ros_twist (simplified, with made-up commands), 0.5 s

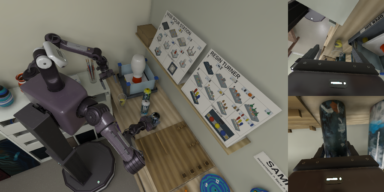R 430 -438 103, 88 -39 -27, 40 92 0, 64. L 480 29 162, -18 -47 -86, 97 -22 -8, 110. Base. Camera -219 -591 1174, 58 25 -78, 50 -86 9

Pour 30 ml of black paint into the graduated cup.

right_twist: {linear: {x: -0.001, y: 0.000, z: -0.001}, angular: {x: 0.00, y: 0.00, z: 0.00}}
right_gripper: {position: 0.095}
left_twist: {linear: {x: 0.000, y: 0.000, z: 0.000}, angular: {x: 0.00, y: 0.00, z: 0.00}}
left_gripper: {position: 0.110}
cmd_vel: {linear: {x: 0.000, y: 0.000}, angular: {z: 0.000}}
